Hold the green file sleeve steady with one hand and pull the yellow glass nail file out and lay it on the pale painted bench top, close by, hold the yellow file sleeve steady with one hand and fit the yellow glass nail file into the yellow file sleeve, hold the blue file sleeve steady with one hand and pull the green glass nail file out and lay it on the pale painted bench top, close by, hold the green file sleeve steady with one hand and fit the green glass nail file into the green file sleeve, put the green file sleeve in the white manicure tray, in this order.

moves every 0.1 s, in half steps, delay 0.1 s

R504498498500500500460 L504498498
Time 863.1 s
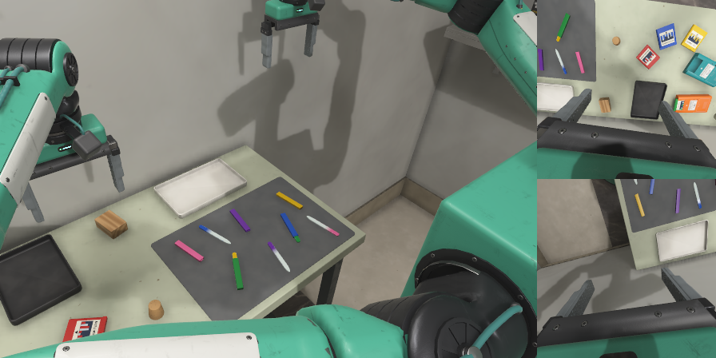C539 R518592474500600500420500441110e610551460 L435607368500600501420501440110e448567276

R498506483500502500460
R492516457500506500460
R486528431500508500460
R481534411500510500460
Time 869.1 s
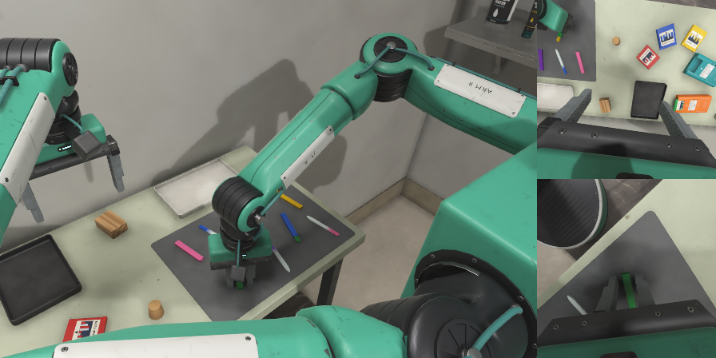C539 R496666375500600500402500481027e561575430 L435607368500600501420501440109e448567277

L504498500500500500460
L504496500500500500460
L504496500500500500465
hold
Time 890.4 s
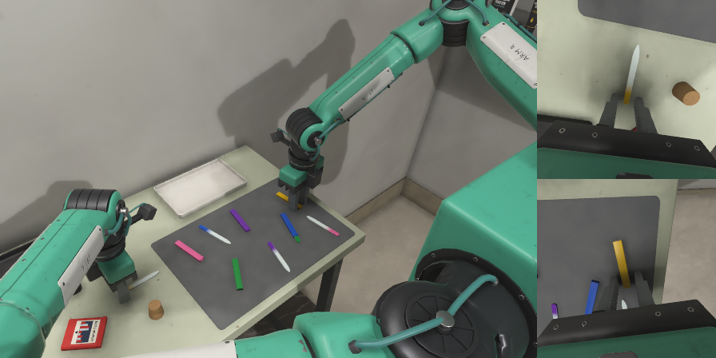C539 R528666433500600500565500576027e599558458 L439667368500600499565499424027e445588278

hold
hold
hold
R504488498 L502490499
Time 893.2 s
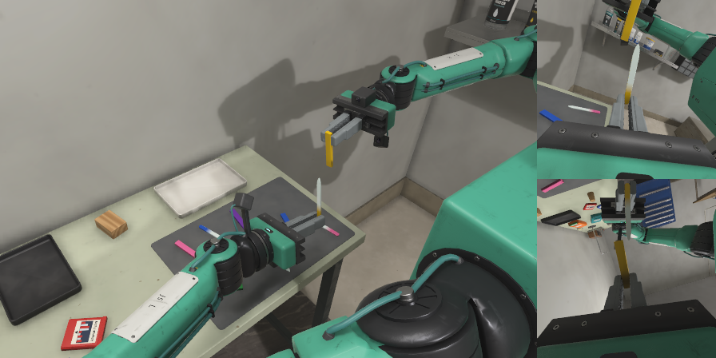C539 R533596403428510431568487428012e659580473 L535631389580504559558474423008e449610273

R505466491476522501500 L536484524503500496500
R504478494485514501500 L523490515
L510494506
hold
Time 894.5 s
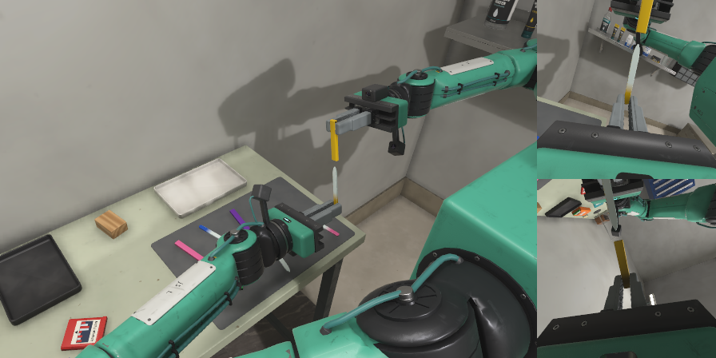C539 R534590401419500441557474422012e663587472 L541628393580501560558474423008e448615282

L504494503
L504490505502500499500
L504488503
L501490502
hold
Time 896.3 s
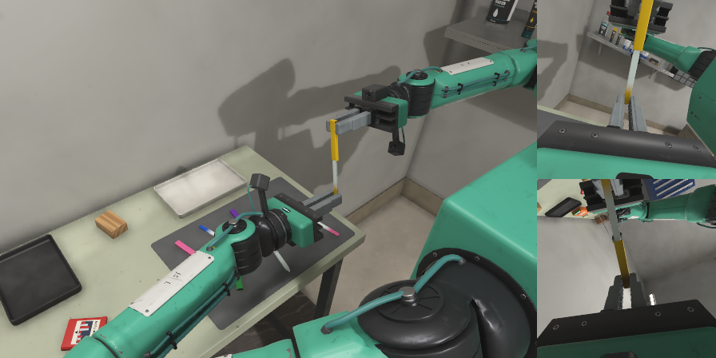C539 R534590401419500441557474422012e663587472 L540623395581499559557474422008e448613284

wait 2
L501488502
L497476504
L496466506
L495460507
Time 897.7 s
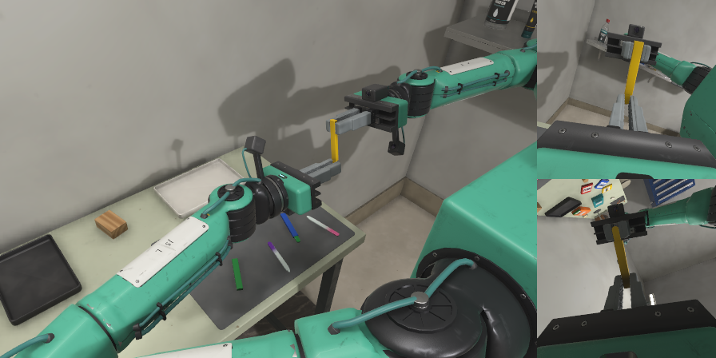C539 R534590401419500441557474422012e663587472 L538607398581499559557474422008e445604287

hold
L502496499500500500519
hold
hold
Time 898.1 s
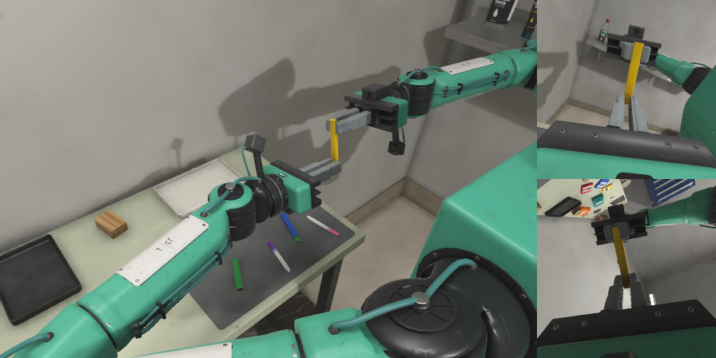C539 R534590401419500441557474422012e663587472 L538607398581499559557474422026e445603287

hold
R507502505503496501500 L497500495
R520510517510492502500 L488498490
R522520523521482501500 L482498486
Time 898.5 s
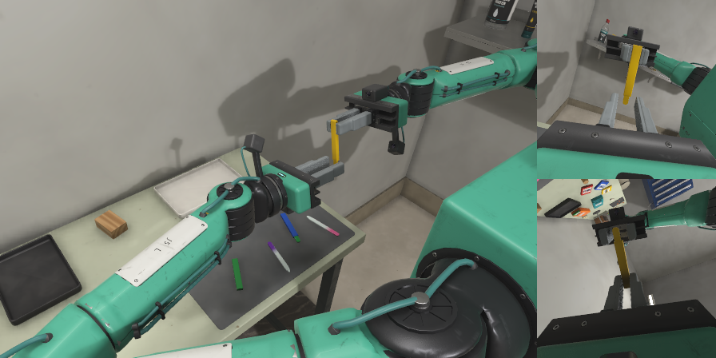C539 R535590402421501439559476423012e663587472 L537607398581499559557474422027e445604286

R513534518530472503500 L480498483e502490472
R500544513538466504500 L478500482e504492471
R495550513542464504500 L478500482e505492473
R494550516544464503500 L483500484
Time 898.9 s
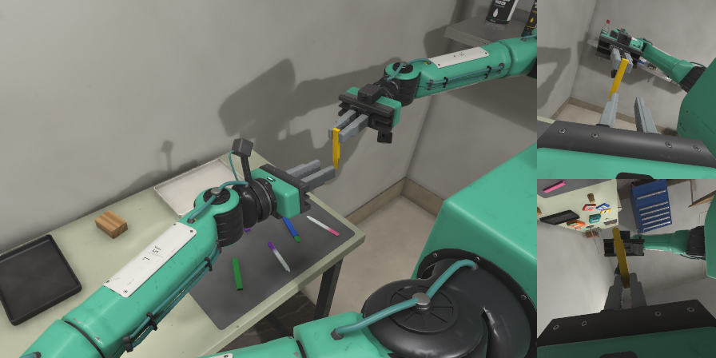C539 R537598407434515426574495433012e663580472 L532607395581499559557474422027e446602280

R496550515544464503500 L487498486
R497550517544464503500 L490498489
R495550518544464503500 L492498493
R495550518542464504500 L496498495
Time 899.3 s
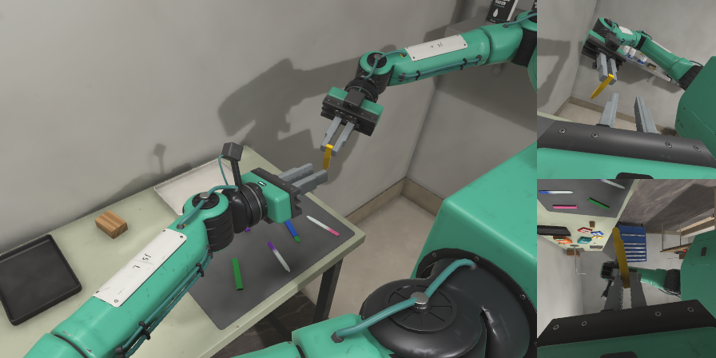C539 R536609410455538419589515457012e652573473 L529607392581499559557474422027e447601275

R496550520542464504500
R494548521542464504500
R495548522545464505500
R495550522545464505500
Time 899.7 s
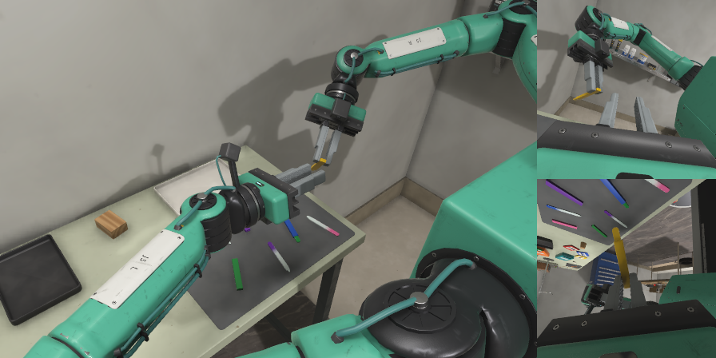C539 R534620415475562426596526489012e639568472 L529607392581499559557474422027e447601275

R495548522542464504500
R494548525542464504500
R493546528544464503500
R493548528545464505500
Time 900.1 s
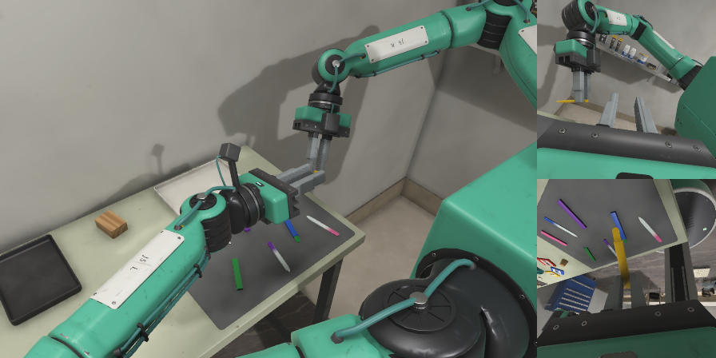C539 R532631420490582444593527524012e627562469 L529607392581499559557474422027e447601275

R493546528543462506500e447468477
R492544529542464504500e446472475
R492544529542464504500e447476474
R490550529543464506500e447482474
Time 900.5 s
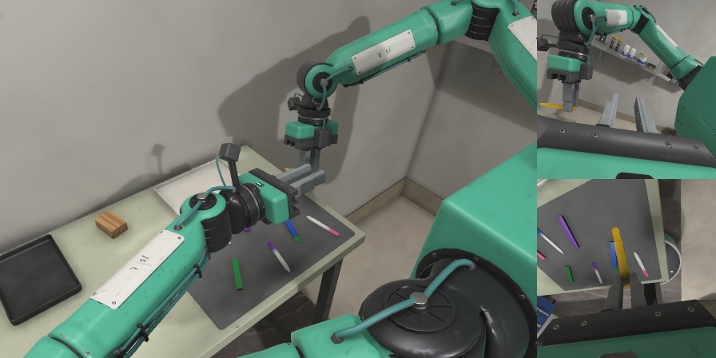C539 R530641427500596471582517555012e616556465 L529607392581499559557474422027e447601275

R490560529543464506500 L504498498
R494570523535472503500
R497580512521484503500
R500574504508492503500
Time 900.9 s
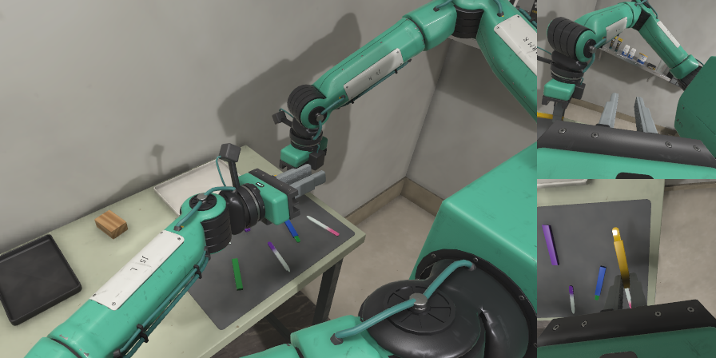C539 R528655432501600498566501575012e605554460 L529607392581499559557474422027e447601274

R503556501
R504534498
hold
R502500499
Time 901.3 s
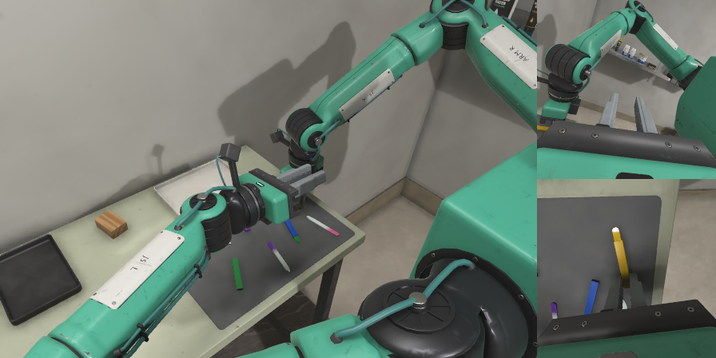C539 R528666432500600500565500576012e600560460 L529607392581499559557474422027e447601274

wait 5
L503498501
hold
hold
hold
R502498499
hold
hold
hold
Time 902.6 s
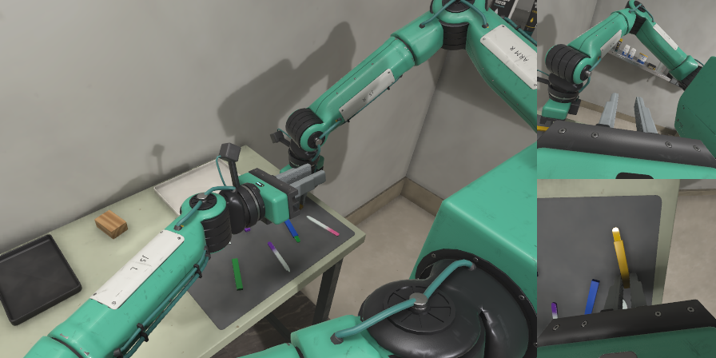C539 R528666432500600500565500576012e600560460 L529607392581499559557474422027e447601275

R503498501500500500515
hold
hold
hold
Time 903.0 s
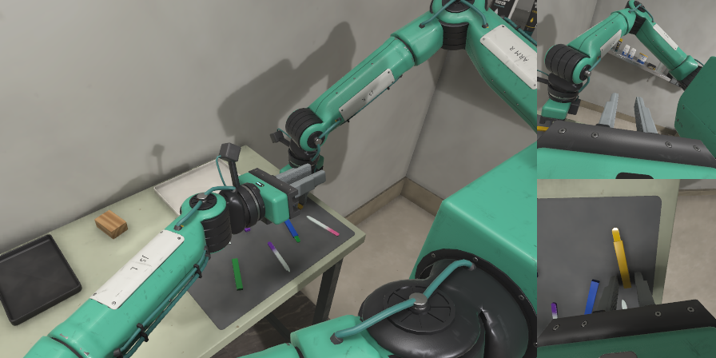C539 R528666433500600500565500576027e600560460 L529607392581499559557474422027e447601275

R501488497500502500500
R499464494500508500500
R494450487500518500500
R486466476500536500500
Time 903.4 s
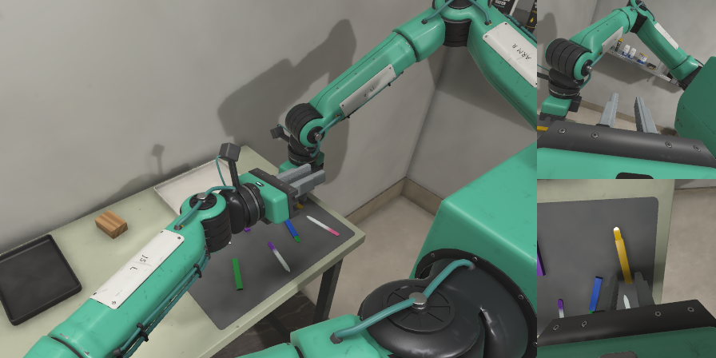C539 R527660431500600500570500572027e601556459 L529607392581499559557474422027e447601275

R479490466500548500500
R476504465500550500500
R481506471500542500500
R488504479501530502500
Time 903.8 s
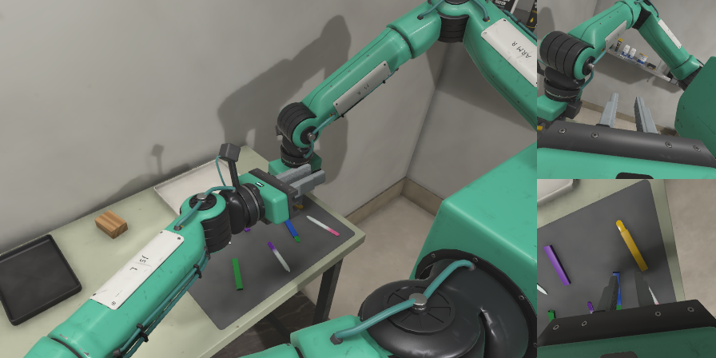C539 R522660425500600500588500547027e596554455 L529607392581499559557474422027e447601275

R494502487501520502500
R499500494500510500500
hold
hold
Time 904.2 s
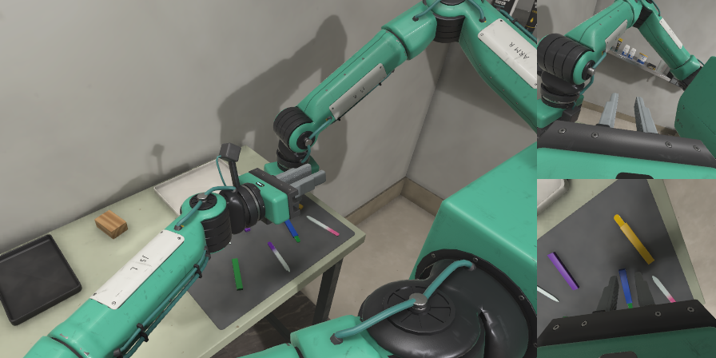C539 R521660423500600500593500536027e592554453 L529607392581499559557474422027e447601275

hold
R502502499
R501506497
R500508496
R498508496
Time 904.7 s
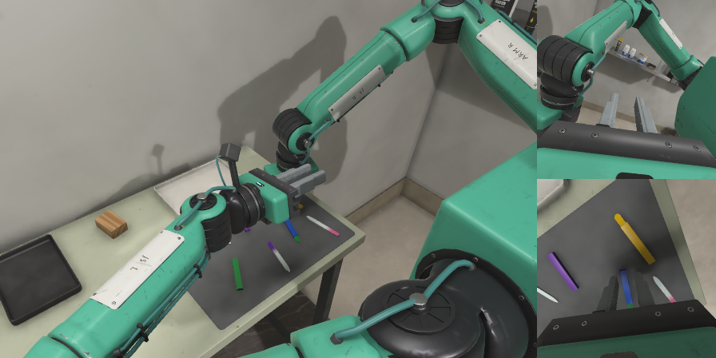C539 R520661423500600500593500536027e592554453 L529607392581499559557474422027e447601275

R498508496
R498508496
R499508498
R500508500
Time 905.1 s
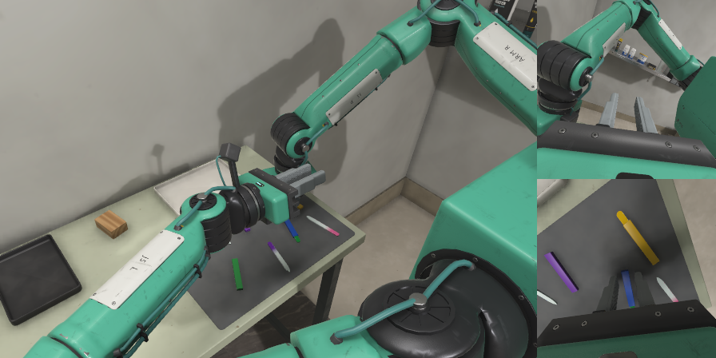C539 R520663422500600500593500536027e590556452 L529607392581499559557474422027e447601275

R502508499
R502510499
R502510499
R502508499
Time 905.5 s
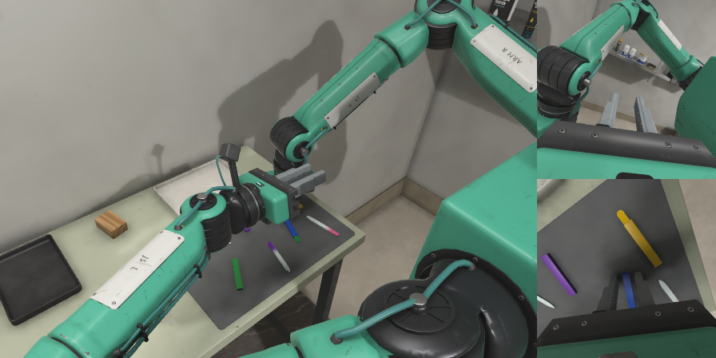C539 R519666422500600500593500536027e589557452 L529607392581499559557474422027e447601275

R502508499
R502498499
hold
hold
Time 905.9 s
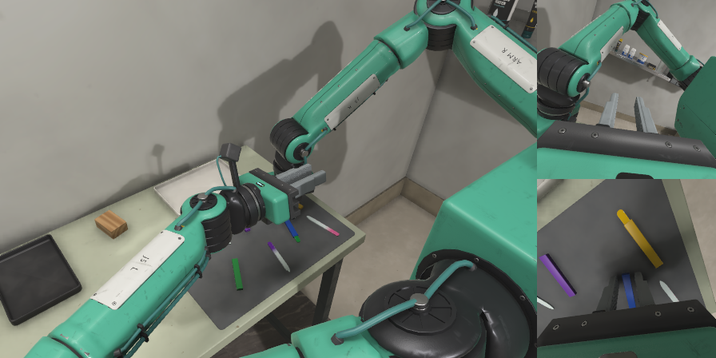C539 R519666422500600500593500536027e589558452 L529607392581499559557474422027e447601275

hold
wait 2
R504498498500500500473
hold
hold
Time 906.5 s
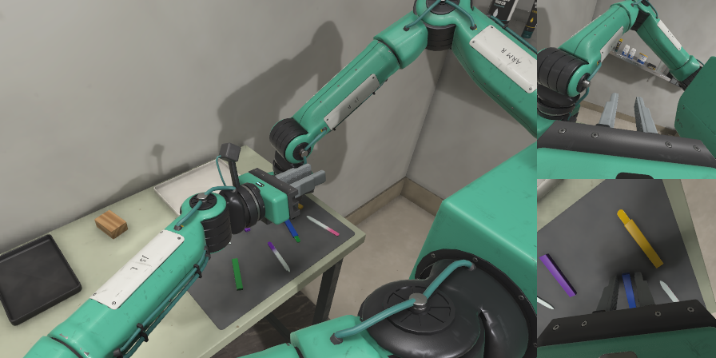C539 R519666422500600500593500536026e589558452 L529607392581499559557474422027e447601275

hold
R503488501 L501498502497500499500
R501460502499498503500 L496498506491500495500
R499436503495496513500 L492498511486500489500
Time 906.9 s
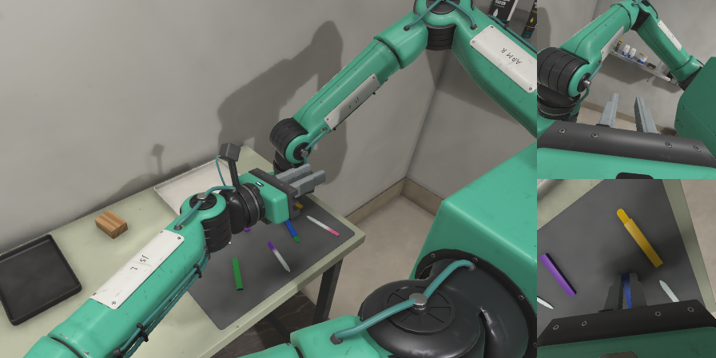C539 R519665422500600500593500536012e589557452 L528607392581499559557473422027e447601275

R494426505489492528500 L486498513480500486500
R491428509484488541500 L484498517476500483500
R490434512481488547500 L481496520473500482500
R491438509479488548500 L480496523471500481500
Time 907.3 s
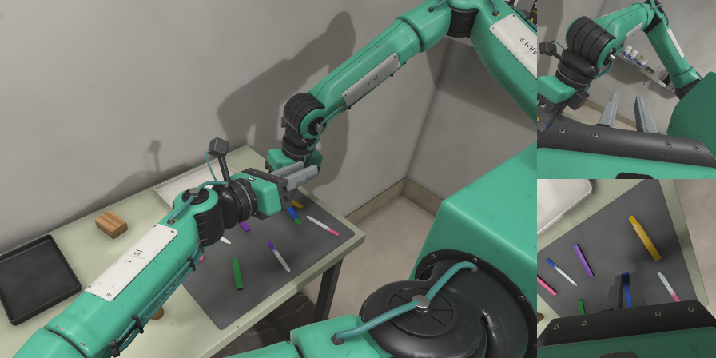C539 R518651423482598493589519541012e603552458 L525607395581499559553457427027e446599277

R488438508479486548500 L479498521470498479500
R488438508482486549500 L479498521470498479500
R490438507480486550500 L477496520470500479500
R493436508480486550500 L477496522472500478500
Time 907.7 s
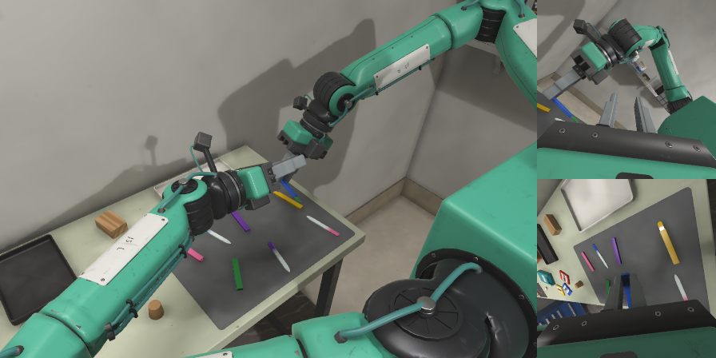C539 R515636425448581474569558543012e629562469 L520606400581500559544432441027e445597280

R494434510480488550500 L478498524470498479500e495482522
R493434508480488550500 L479498521470500479500
R493434508480486550500 L478496519470500479500
R495434509479486548500 L481498520472498478500
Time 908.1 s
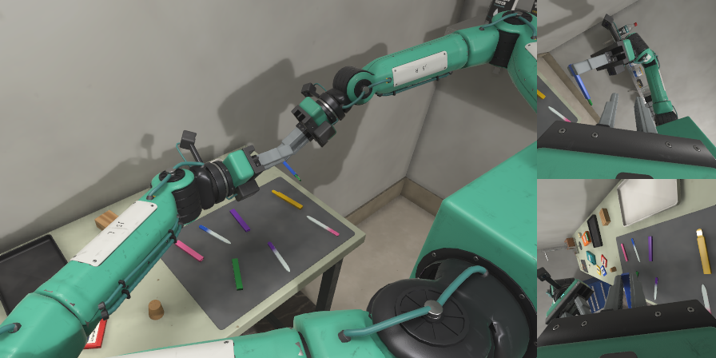C539 R513624427428557460542582539012e641577473 L515606404581500559533416456027e445594283

R496432511480486550500 L485498523473498482500
R498434510482488549500 L491498522476500483500
R499440507483488542500 L500496522482500486500
R501448506484490537500 L511498522487500491500
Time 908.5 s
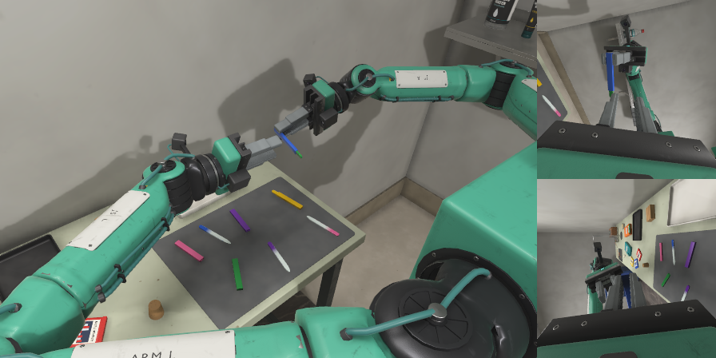C539 R512610430419523447507595530012e649605473 L511606409580501559520405474027e444592287

R502462504487492529500 L516500519
R501476502491494518500 L517498512
R501486497495496509500 L511498504
hold
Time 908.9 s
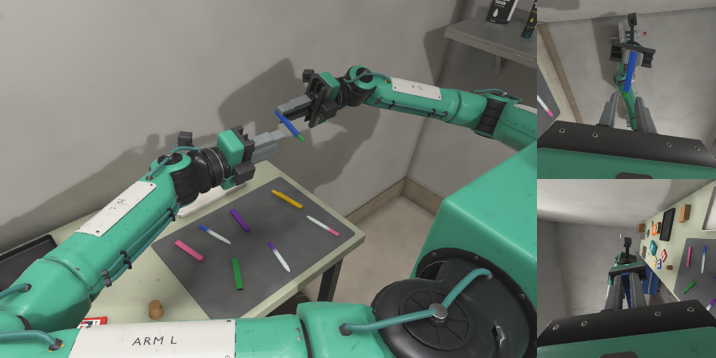C539 R512602432419501441486597521012e647621469 L514606414581501559516403480027e443592292

hold
L502498499
hold
L504498500
L519500502
